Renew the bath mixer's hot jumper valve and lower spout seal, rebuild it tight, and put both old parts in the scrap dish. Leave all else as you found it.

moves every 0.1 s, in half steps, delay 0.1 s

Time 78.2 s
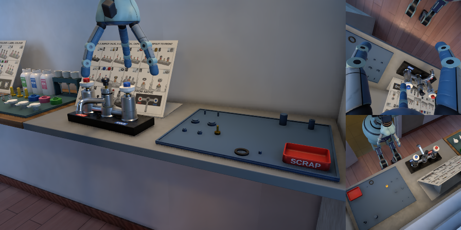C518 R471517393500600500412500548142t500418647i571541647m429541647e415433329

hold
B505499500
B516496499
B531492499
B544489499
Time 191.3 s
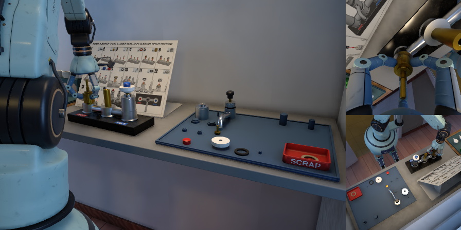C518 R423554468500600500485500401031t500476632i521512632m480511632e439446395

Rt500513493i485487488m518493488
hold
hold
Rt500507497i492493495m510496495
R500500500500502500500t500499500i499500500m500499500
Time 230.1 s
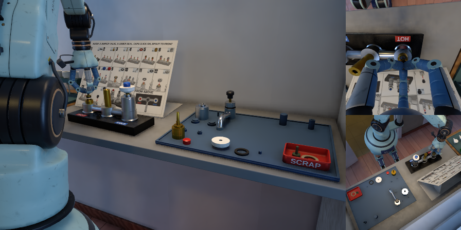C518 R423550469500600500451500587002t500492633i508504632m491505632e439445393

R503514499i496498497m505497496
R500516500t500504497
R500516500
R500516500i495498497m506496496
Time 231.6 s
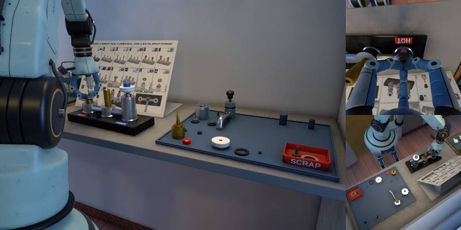C518 R423555468500600500451500587003t500491632i508505632m491506632e439446395

R503472499t500485500i512507500m487507500
R511458493t500489500i509505501m492505501
R523448484t500496500m496502501
R547446472
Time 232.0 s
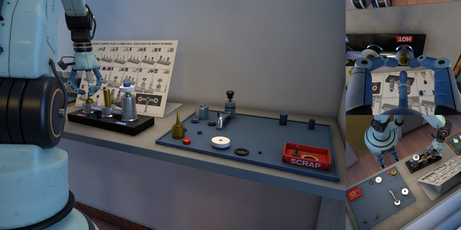C518 R425550468500600500451500587029t500477632i519511632m480511632e440444392

R569450457
R580458450
R584464447
R584468447
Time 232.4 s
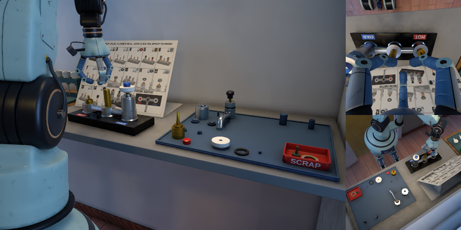C518 R440538458499600501451499587030t500477633i520511633m480512633e445438376

R585472446
R588480445
R590486446
R592494445
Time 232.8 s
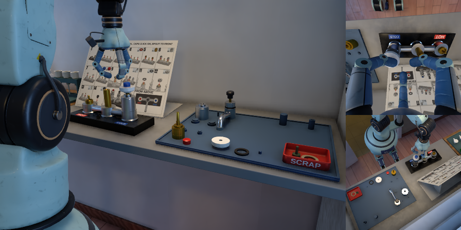C518 R457533447499600501451499587030t500477633i520511633m480512633e446435367

R591502444
R591512444
R590518446
R590524446
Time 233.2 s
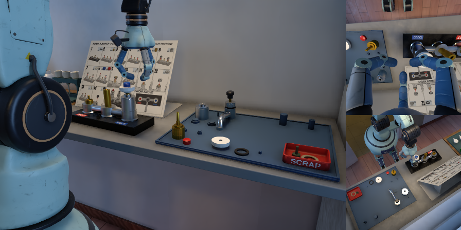C518 R479533433499600501451499587030t500477633i520511633m480512633e445434361

R586528448
R575532456
R564536461
R545538475
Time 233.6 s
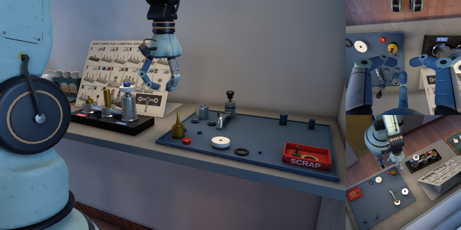C518 R495538423499600501451499587030t500477633i520511633m480512633e446435363

R524538486
R510532494
R504522498
R500510500
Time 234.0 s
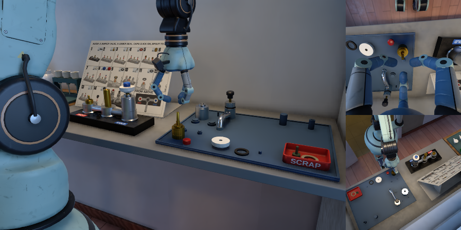C518 R501546420499600500451500587030t500477633i520511633m480512633e450436367

hold
hold
hold
R502510501
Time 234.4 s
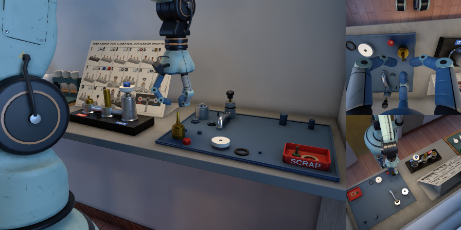C518 R501547420500600500451500587030t500477633i520511633m480512633e450436367

R502522501
R501536503
R501542503
R500542500
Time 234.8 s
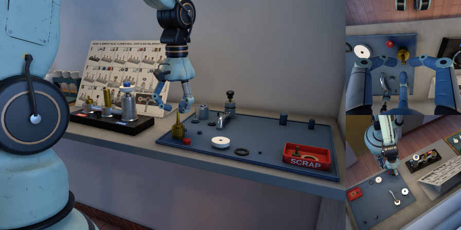C518 R502555420500600500451500587030t500477633i520511633m480512633e454437371

R500536500
R500528500
R500520500
R500514500
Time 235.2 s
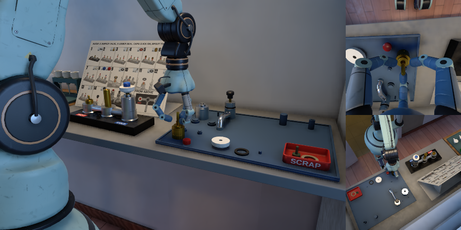C518 R502561420500600500451500587030t500477633i520511633m480512633e456439373

R500508500
R500504500
hold
hold
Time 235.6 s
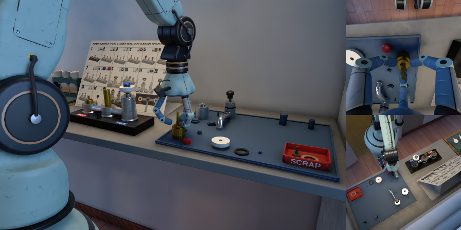C518 R502562420500600500451500587030t500477633i520511633m480512633e457439375

Rt500505500i496498500m504498500
hold
Rt500505500i496498500m504498500
Rt500504500i496498500m504498500
Rt500503500i496498500m504497500
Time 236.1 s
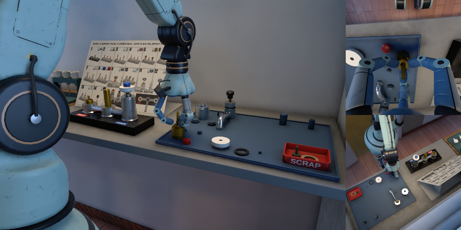C518 R502562420500600500451500587021t500482633i516509633m484510633e457439375

Rt500503500i496498500m504497500
Rt500504500i496497500m504497500
Rt500504500i496497500m505498500
Rt500504500i496497500m505498500
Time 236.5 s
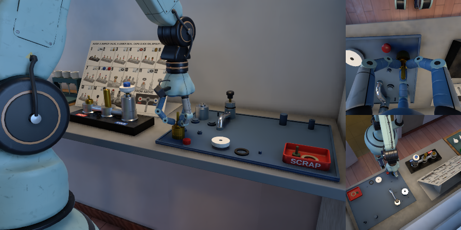C518 R502562420500600500451500587011t500487633i512507633m488506633e457439375

Rt500500499i495498500m505498500
Rt500501499i497499498m502498498
Rt500505496i494497494m506496494
Rt500508494i490495491m510495491
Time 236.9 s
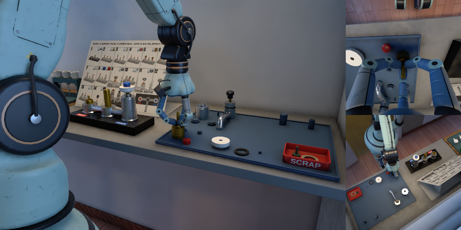C518 R502562420500600500451500587008t500487633i510505633m490505633e457439374

Rt500508495
R500498500m510495493
R500486500i491495493
R498472499
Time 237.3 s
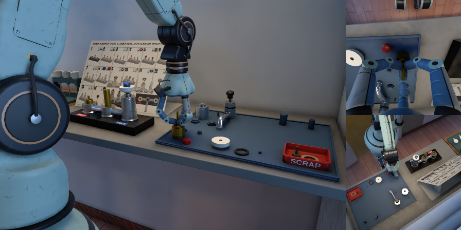C518 R502562420500600500451500587006t500489632i509505632m491505632e457439374

R490456501
R481442505
R459434511
R438434515
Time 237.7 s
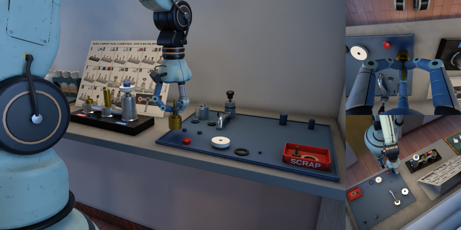C518 R498551421500600500451500587006t500489632i509505632m491505632e452437369

R425436517
R418438517
R415440518
R417444519
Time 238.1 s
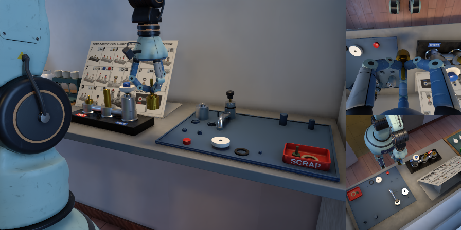C518 R479536425501600500451500587006t500489632i509505632m491505632e442433356

R416446525
R416450529
R413460537
R415468546
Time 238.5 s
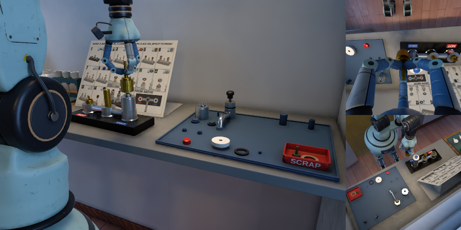C518 R463526431501600500451500587006t500489632i509505632m491505632e442433351

R417480555
R419492564
R425504569
R428514576
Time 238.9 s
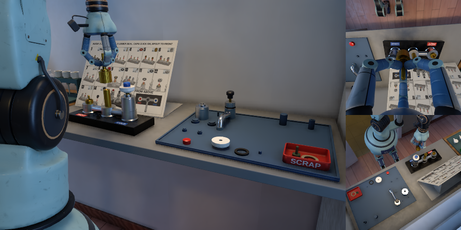C518 R445523443501600500451501587006t500489632i509505632m491505632e445434357

R431520578
R434524577
R439528573
R447534564
